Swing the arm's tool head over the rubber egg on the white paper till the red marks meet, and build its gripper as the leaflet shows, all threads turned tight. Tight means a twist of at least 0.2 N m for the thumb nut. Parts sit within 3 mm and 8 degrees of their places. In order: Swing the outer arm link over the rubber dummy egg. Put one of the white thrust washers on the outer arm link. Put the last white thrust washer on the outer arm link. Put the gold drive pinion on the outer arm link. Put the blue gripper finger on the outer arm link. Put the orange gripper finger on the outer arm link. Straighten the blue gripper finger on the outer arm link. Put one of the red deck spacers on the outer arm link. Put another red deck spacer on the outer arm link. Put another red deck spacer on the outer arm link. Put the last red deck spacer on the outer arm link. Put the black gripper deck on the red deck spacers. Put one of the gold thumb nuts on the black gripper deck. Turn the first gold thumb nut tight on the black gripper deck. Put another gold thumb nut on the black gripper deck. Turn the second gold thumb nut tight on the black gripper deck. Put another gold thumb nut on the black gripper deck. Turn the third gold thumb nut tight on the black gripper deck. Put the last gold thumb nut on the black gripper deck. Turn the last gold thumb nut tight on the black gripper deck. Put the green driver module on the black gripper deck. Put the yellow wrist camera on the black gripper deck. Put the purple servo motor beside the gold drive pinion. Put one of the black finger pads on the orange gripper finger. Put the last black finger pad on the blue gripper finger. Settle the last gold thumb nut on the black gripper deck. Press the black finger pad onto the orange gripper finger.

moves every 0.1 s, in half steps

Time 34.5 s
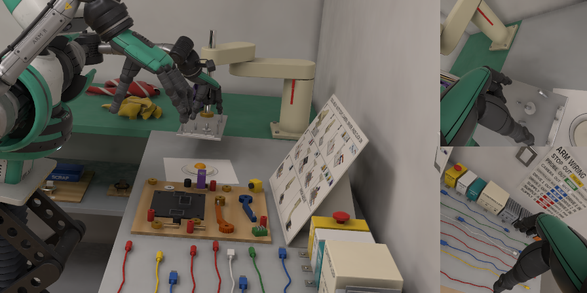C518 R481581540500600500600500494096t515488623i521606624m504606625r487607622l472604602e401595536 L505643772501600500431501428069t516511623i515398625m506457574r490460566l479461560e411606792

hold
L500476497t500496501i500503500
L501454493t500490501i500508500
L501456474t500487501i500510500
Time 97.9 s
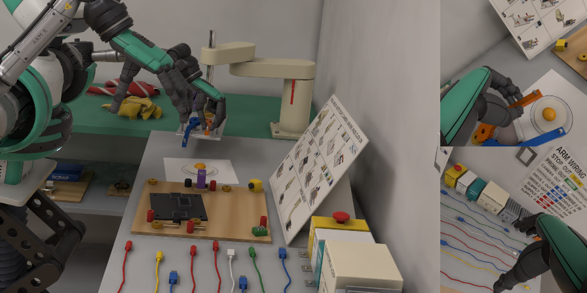C518 R481581540500600500600500494096t515488623i521606624m504606625r487607622l472604602e401595536 L507646750500599485400501509006t516465624i525443626m507444625r490457556l478458551e405613792

L500504500
L500506500
L499506502
L499506502
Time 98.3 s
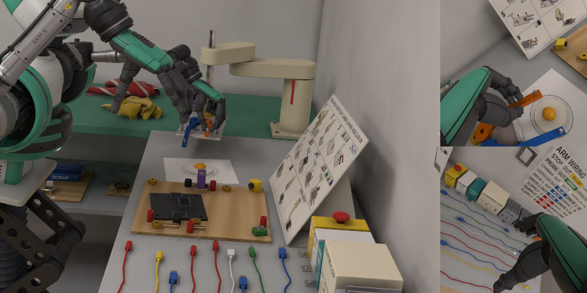C518 R481581540500600500600500494096t515488623i521606624m504606625r487607622l472604602e401595536 L507647750500599485400502509006t516465624i525443626m507443625r490457556l478458551e405613792

L500508500
hold
hold
hold
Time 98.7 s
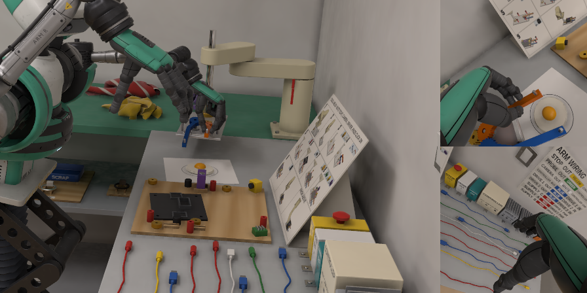C518 R481581540500600500600500494096t515488623i521606624m504606625r487607622l472604602e401595536 L507648750500599485400501509006t516465624i525443626m507443626r490457556l478458551e405613792

L500500497503500500500
L498506496506500500500
L498510496507500501500
L498508496
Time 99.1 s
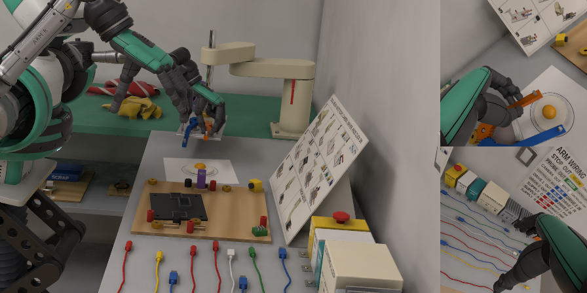C518 R481581540500600500600500494096t515488623i521606624m504606625r487607622l472604602e401595536 L507650750500599489400501509006t516465624i525443626m507443626r490457556l478458551e405613792

L500506497
L498506499
L498506499
L498504499
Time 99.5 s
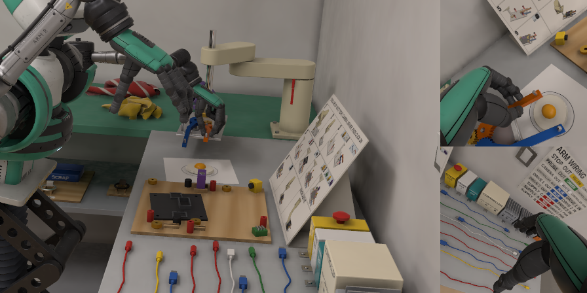C518 R481581540500600500600500494096t515488623i521606624m504606625r487607622l472604602e401595536 L507651750500599489400501509006t515465624i525443626m507443626r490457556l478458551e405613792

L498504499
hold
Li496513495m499510495
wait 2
L498500499500500500500t502485495i498508497m499506497
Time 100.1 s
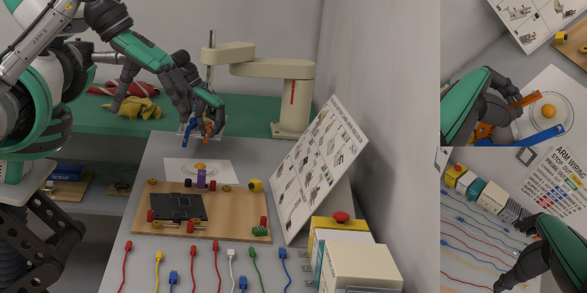C518 R481581540500600500600500494096t515488623i521606624m504606625r487607622l472604602e401595536 L507651750500599489400501509006t515464624i524443626m506443625r490457556l478458551e405613792

Lt501498500i500501500m500501500
Lt500501500i501499500m500499500
L500500500t500501500i501499500
Lt501502500i500498500m500498500
